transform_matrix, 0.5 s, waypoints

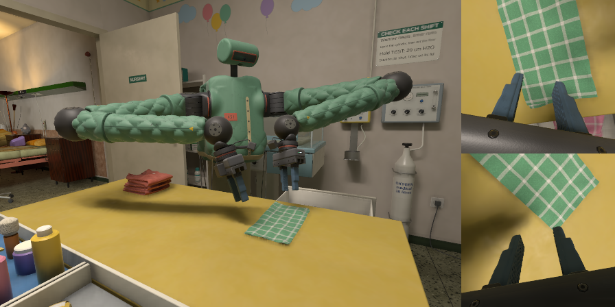R 691 -134 907, 25 26 -93, 93 19 31, 37. L 638 48 906, 35 -9 -93, -90 -31 -31, 37. Base. Camera 1330 -298 1143, -97 20 -16, 21 98 -2
right matrix: -0.261 0.932 0.253 0.691 0.946 0.194 0.260 -0.134 0.193 0.307 -0.932 0.907; gripper: 0.037
left matrix: 0.262 -0.898 0.352 0.638 -0.945 -0.312 -0.093 0.048 0.194 -0.309 -0.931 0.906; gripper: 0.037
base: 0.000 0.000 0.000

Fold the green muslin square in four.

right matrix: 0.239 0.956 0.168 0.671 0.952 -0.265 0.151 -0.093 0.189 0.124 -0.974 0.907; gripper: 0.039
left matrix: -0.236 -0.969 0.074 0.705 -0.953 0.216 -0.214 0.052 0.192 -0.121 -0.974 0.907; gripper: 0.040
